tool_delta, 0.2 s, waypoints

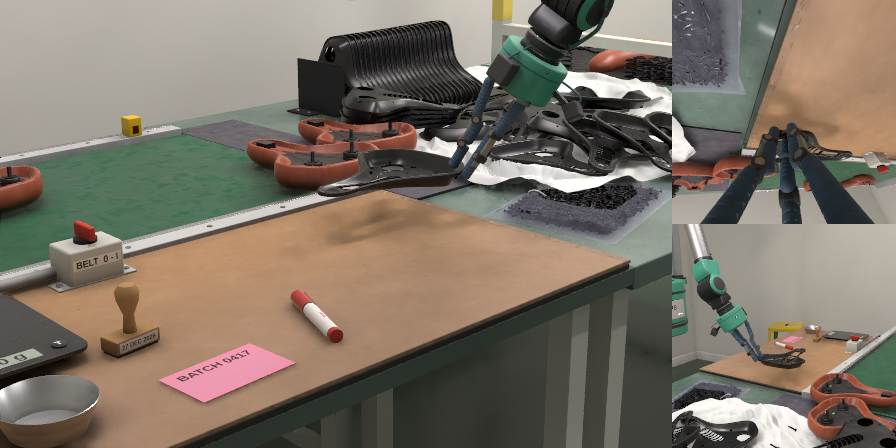R 187 416 1581, -50 86 14, 19 26 -95, 15. Camera 503, -1 30 95, 100 2 0

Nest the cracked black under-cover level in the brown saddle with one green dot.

R489494481499500500485
